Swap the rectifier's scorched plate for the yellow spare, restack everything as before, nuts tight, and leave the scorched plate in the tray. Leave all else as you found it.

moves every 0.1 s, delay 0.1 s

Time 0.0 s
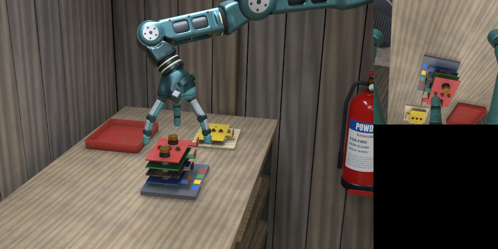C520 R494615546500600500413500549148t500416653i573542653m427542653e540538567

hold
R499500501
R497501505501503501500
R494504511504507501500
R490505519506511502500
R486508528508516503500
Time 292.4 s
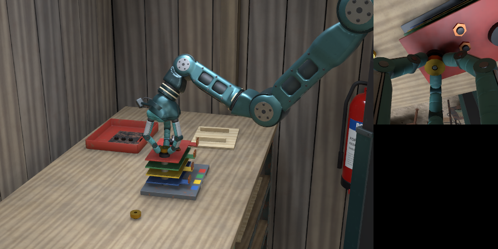C520 R484646596501600500596499529024t500479651i517510651m483510651e554607571

R499499499501540501500t500502500i497498499m503498499
R499499499501519501500t500499500i501500500m499500500
R499499499501487500500t500498500i501501500m499501500
R499500499501459500500
R499500501500446500500
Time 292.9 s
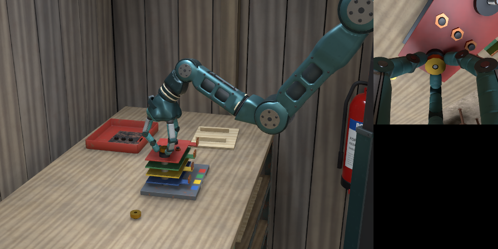C520 R484646595500600500600500501028t500477651i520511652m482510652e557611566

R500500501500444500500
R500499501500443500500t500501500
R500499500500446500500t500500501i502501501m499501501
R499499500499461500500t500502501
R499500500499478500500t500499500i500500501m501500500
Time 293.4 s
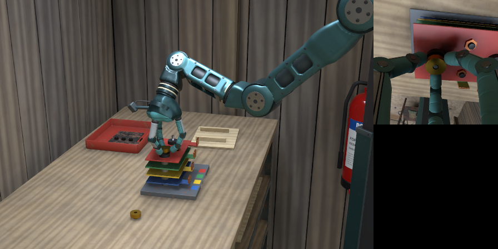C520 R484646595500600501555500584029t500477652i520512652m481511652e550602575

R500500500500491500500t500505498i493496497m508495497
R500499500500497500500t500509496i486492494m515492493
R500500500t500512495i484491492m517490491
Rt500506498i490494496m511494495
R500499500500504500500
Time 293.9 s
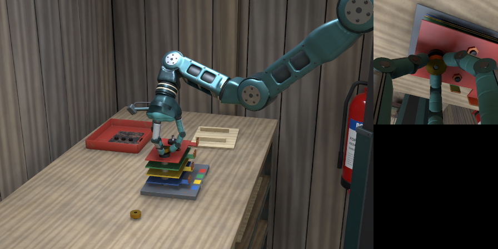C520 R484646595500600500543500590024t500480651i518510651m483510652e547599577

R500499500500523500500
R500500500501544500500i490494495
R500500500501555500500
R500500500500557500500t500507497m512493494
R500500500500557501500t500508497i488493494m513493493
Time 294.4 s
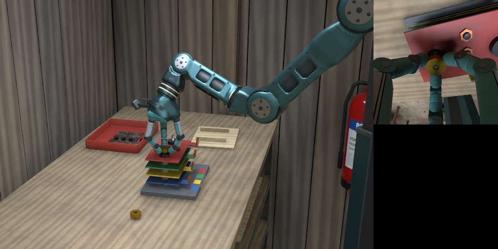C520 R483646595500600500588499548024t500480651i518510652m483510652e553606573

R500500500500554501500t500506497i490494495m511494495
R500499500500539501500t500502499i497498498m504498498
R500499500500518500500t500499500i501500500m499500500
R501500500500487499500t500498500i501501500m499501500
R501500500500459499500t500498500i501501500m499501500
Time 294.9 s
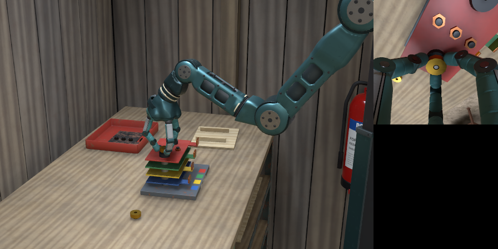C520 R483646595500600500599500485027t500479651i519511652m481511652e557611566

R500500500500445500500
R500500500500443500500
R500500500500443500500
R500500500499446500500t500498501i499499501m502499500
R499499500499461501500t500499500i499499499m502499499
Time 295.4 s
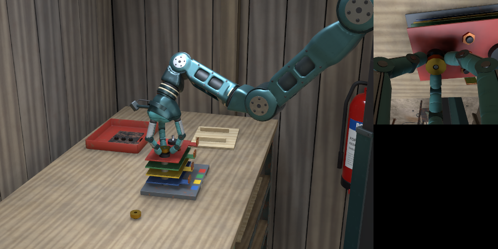C520 R484646595500600501568499574029t500477651i520512652m481511652e552604574

R499499500500482501500t500504499i493496497m507496497
R500500500500514500500t500510497i488493494m512493494
R500500500500541499500t500511496i485491493m515491492
R501500499500554500500m515491492
R501500499500557500500
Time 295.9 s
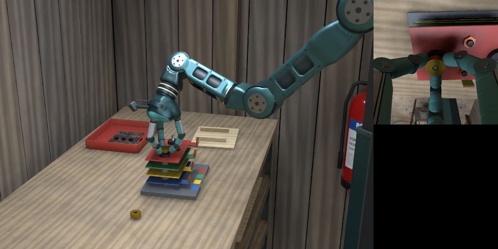C520 R483646595500600500569500572024t500480651i518510651m483510652e551603575

R501499499500557500500
R500499499500554501500t500506497i490494495m511494494
R500499499501539501500t500502499i496498498m504498498
R500499499501519501500t500499500i501500500m499500500
R500500499501487500500t500499500i501501500
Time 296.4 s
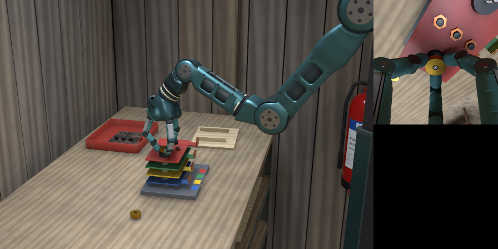C520 R483646595500600500599500485025t500479651i518511651m482510652e557611566

R500500499500459499500t500499500m499500500
R500500500500446499500
R500500501500444500500
R500500501500443501500t500501500
R499499500499446501500t500500502i501501501m501499501
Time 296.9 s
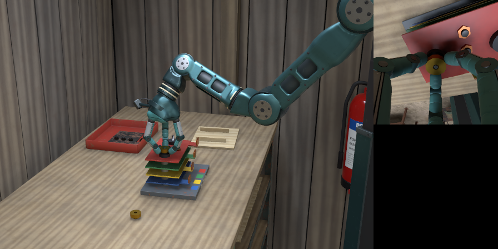C520 R484646595500600501581499558028t500478651i520512652m481511652e554607572

R499499500499461500500t500500501i498499499m502499499
R500499500500482500500t500506498i491495497m509495496
R500500501501514500500t500511495i485491493m515491492
R500500501500541500500t500510495i485491493m516491492
R500499500500554500500t500505498i491495496m511494495
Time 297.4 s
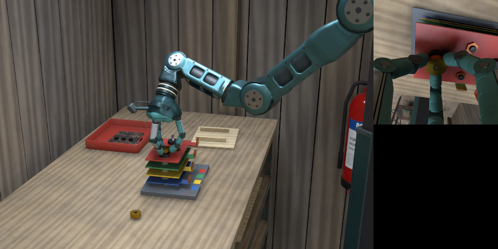C520 R483646595500600500562500579024t500481651i518510651m483510652e549601576

R500499500500557500500t500506497i489494495m512493494
R500500500500557500500t500507497i487493494m513492494
R501500500500554501500t500506497i490494495m511494495
R501499500500539501500t500502499i497498498m504498498
R500499500500518500500t500499500i501500500m499500500
